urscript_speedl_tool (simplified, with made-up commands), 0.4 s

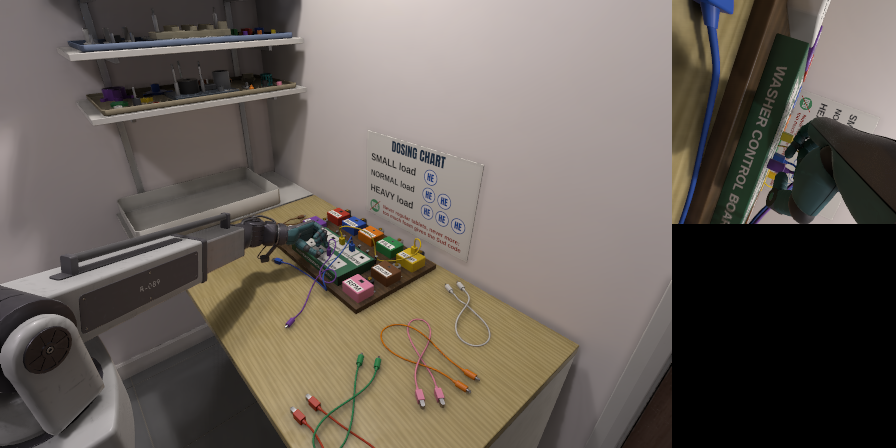R -42 620 941, 85 38 -35, 39 -2 92, 7, tips 17 29 104, 18 67 105, 6 35 85, -8 31 78, -18 32 70. Base. Camera 693, -1 49 87, 100 3 0

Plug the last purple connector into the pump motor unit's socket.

speedl(in_tool([-0.014, -0.001, -0.031, 0.02, 0.47, -0.02]), a=5)
rq_move(237)
set_thumb([0.000, 0.000, 0.000])
set_index([0.000, 0.000, 0.000])
set_middle([0.000, 0.000, 0.000])
set_ring([0.000, 0.000, 0.000])
set_little([0.000, 0.000, 0.000])
set_base([0.000, 0.000, 0.000])
